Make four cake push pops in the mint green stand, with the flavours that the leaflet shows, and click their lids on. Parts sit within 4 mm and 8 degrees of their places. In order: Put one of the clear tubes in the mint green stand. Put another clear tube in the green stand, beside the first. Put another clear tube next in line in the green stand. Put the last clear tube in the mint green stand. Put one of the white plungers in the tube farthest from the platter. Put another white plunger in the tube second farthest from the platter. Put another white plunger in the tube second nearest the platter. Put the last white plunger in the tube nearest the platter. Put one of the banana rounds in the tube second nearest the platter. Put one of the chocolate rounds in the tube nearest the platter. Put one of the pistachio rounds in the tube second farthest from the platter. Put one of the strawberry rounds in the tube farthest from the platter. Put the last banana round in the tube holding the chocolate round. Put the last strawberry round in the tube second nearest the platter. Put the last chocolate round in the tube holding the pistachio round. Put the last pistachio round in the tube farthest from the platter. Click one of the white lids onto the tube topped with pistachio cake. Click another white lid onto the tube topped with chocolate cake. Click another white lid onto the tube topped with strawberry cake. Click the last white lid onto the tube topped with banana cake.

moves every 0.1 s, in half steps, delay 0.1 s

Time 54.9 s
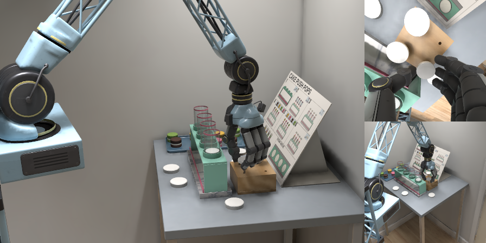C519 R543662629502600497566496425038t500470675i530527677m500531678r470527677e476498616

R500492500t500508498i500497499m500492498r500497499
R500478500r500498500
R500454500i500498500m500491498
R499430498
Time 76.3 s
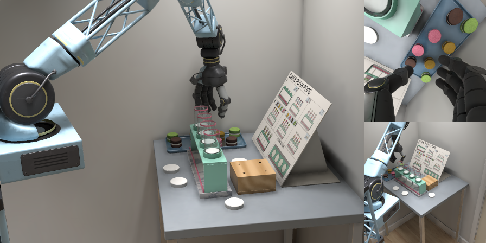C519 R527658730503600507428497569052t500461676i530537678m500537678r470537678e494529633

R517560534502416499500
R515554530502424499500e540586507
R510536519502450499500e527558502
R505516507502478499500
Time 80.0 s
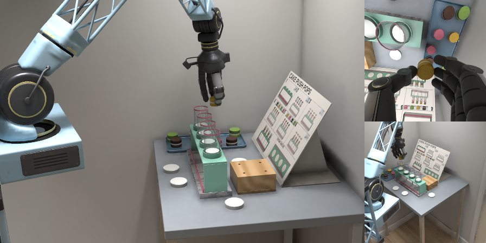C519 R526633707510599504506496600035t500470675i530527677m500528678r470527677e474500622

R482458423499600503500e437444485
R481468419499598503500e441450488
R476478419498598501500e442456492
R472488419498598501500
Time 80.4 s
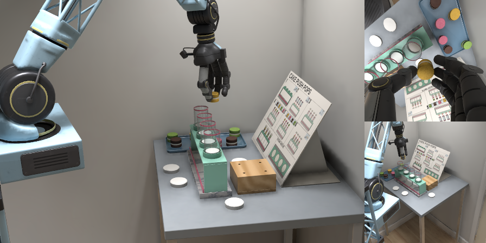C519 R522628693509600498562495578035t500470675i530527677m500528678r470527677e462489618

R468498416498600501500
R469506417498596501500
R472508429498582501500
R480506448498560501500
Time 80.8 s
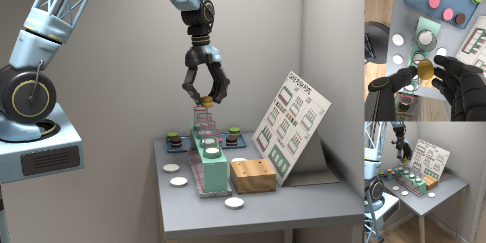C519 R516628675506600493598496519035t500470675i530527677m500528678r470527677e453483617

R490504472498532501500
hold
hold
hold
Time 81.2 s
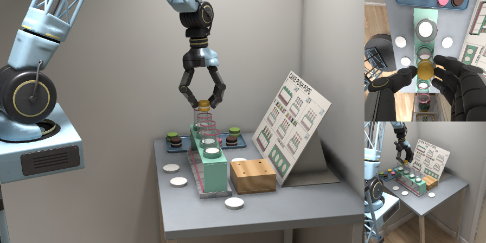C519 R515629673505600492599496510034t500470675i530527677m500528678r470527677e451482617

R500508500
R500518500
R500526500
R500524500t500502500
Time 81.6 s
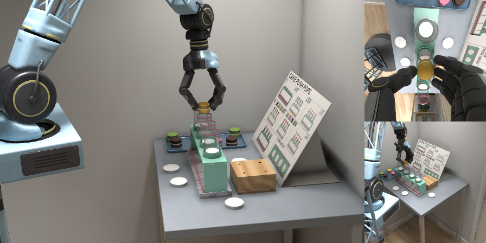C519 R515632673504600491599496511034t500470675i530527677m500528678r470527677e453483618

R500520500t500501500m500499500
R500516500t500499500m500501500
R500510500i500501500r500501500
Rt500499500i500502500m500501500r500502500
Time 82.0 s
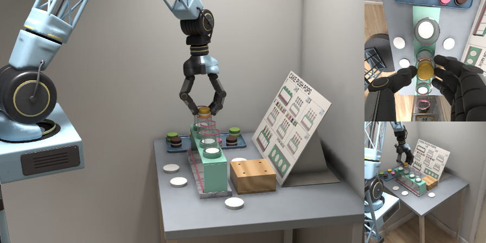C519 R515635673505600491599496511037t500469675i530527677m500530678r470527677e454485619

Rt500498500m500501500
Rt500497500i500503500m500503500r500503500
Rm500502500
Ri500503500r500502500
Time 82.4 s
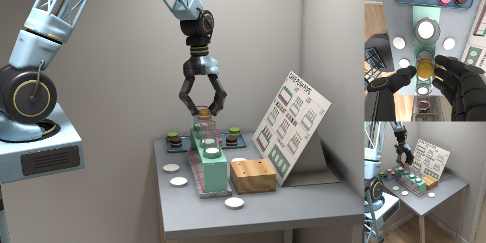C519 R515635673505600491599496511041t500467675i530530677m500532678r470530677e454485619

Rt500499500m500501500r500502500
Rt500499500i500502500
R500498500t500496501i500505501m500504500r500505501
R500490500t500495501i500505501m500505500r500505501
R500480500m500504500
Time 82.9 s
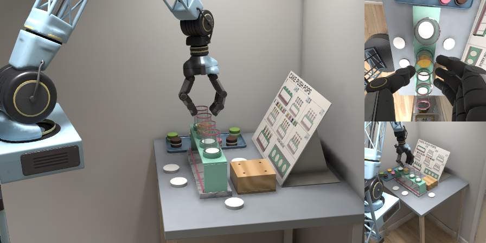C519 R515635673505600491599496511046t500465676i530534678m500534678r470534678e454484619

R499468498t500497500
R502462504503504501500
R510458513504508500500i500501500r500501500
R524466536507520501500
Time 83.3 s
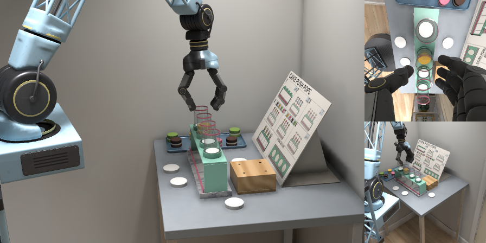C519 R515627674504600493600496508052t500461676i530536678m500537678r470536678e451482617

R539482562507534501500
R554506586506546499500
R562526600506552498500
R559550603506552498500
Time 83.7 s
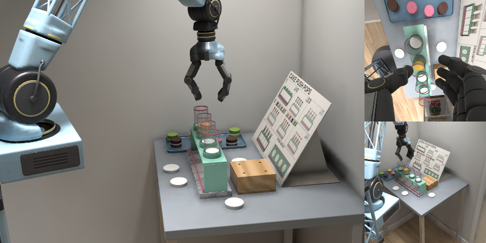C519 R525627689503600496598496480052t500461676i530537678m500537678r470537678e457489626

R556572600506552498500
R549596594504548498500
R542614589503542497500
R536624580503536497500e546606583
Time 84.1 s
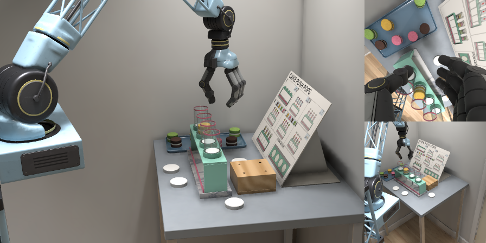C519 R534641706502600497587497451052t500461676i530537678m500537678r470537678e467507644

R531628574503534497500e541610576
R526616561503528497500e532600565
R520590546503520497500
R512554528503512497500
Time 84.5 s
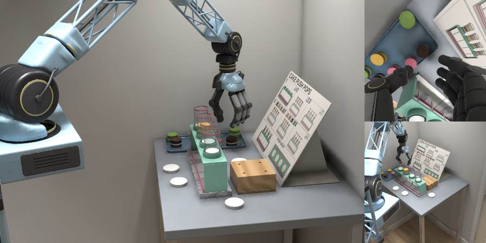C519 R540665720502600497575497434052t500461676i530537678m500537678r470537678e474527657

R505524511
hold
hold
hold
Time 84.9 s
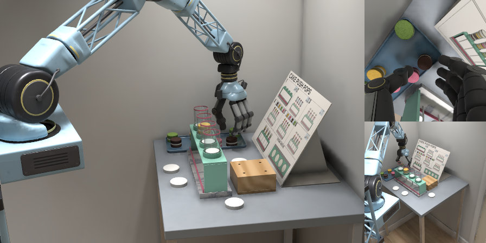C519 R541670723503600498572497431052t500461676i530537678m500537678r470537678e475530659

R502524499
R504548500t500502500i500498500m500498500r500498500
R503558501t500505500i500495500m500495500r500495500
R503544501i500495500r500495500
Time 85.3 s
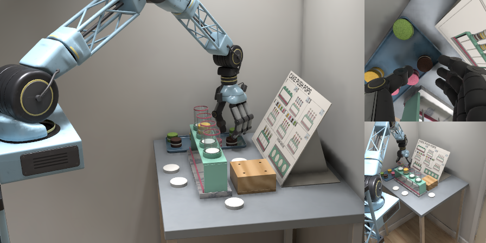C519 R541676723503600498572497431051t500462676i530536678m500536678r470536678e476535661

R499524498t500505500i500495500m500495500r500495500
Rt500505500i500495500m500495500r500495500
R500502500500502500500t500505500i500495500m500495500r500495500
Rt500503500i500498500m500499500r500498500
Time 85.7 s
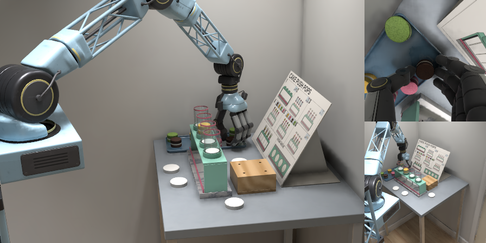C519 R541681723503600498572497431040t500467676i530530678m500530678r470530678e477537662

Rt500505498i500499499m500498499r500499499
hold
Rt500506498i500497499m500495499r500497499
Rt500504499m500494499
